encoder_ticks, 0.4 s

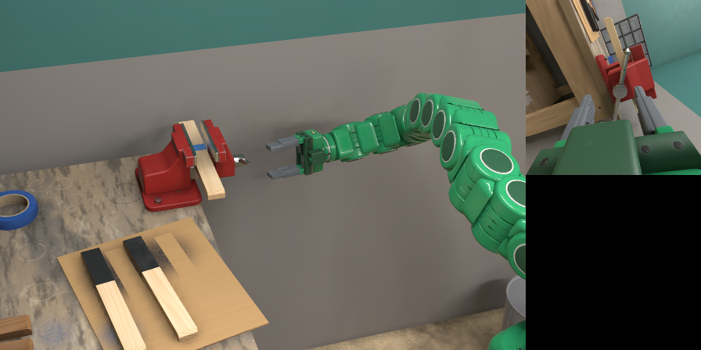R joints 57 25 24 13 67 34 150, 410 -688 920, 99 16 2, 1 -18 98, 60. Camera 923 836 2012, -25 -78 -58, -96 29 2
2698,2328,2319,2195,2810,2430,3759,60

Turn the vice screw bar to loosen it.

2726,2331,2294,2205,2899,2393,3958,60
